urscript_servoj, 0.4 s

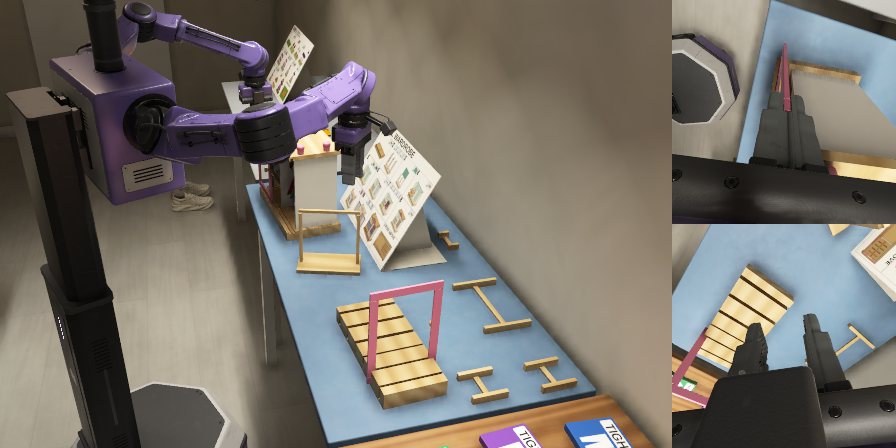R joints 152 73 32 113 -41 -107 -55, 438 -370 345, 0 0 -100, 87 50 0, 34. L joints 115 45 49 86 -47 -82 -51, 564 291 241, 0 -1 -100, 96 -27 0, 4. Torso joints 829. Base. Camera -371 -1426 962, 51 71 -49, 81 -58 1
servoj([2.6605, 1.2805, 0.5663, 1.9773, -0.7177, -1.8591, -0.9582]) # right
rq_move(162) # right
servoj([1.9988, 0.7846, 0.8593, 1.5092, -0.8152, -1.4257, -0.8841]) # left
rq_move(243) # left
set_torso([0.829])
set_base([0.000, 0.000, 0.0000])

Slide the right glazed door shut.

servoj([1.9930, 0.7949, 0.8593, 1.4907, -0.8123, -1.4295, -0.9086]) # left
rq_move(216) # left
set_base([0.000, 0.000, 0.0001])
